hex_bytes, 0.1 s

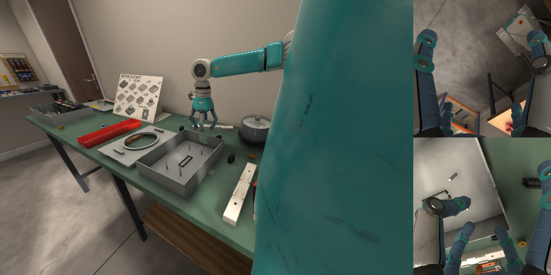R -15 248 525, -1 100 0, 99 1 -13, 48, tips 0 -28 123, 82 0 118, 0 34 124, -23 0 123. L -471 -79 -70, 0 100 0, 50 0 87, 126, tips 0 73 123, 73 0 123, 0 -73 123, -73 0 123. Base. Head -60 30. Camera 369, 0 50 87, 100 0 0

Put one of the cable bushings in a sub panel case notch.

8DD8AB7FC800800800B578008008007D5800800800800800800800800800800800800800800000800800800800800800800800800800800800800800800800800
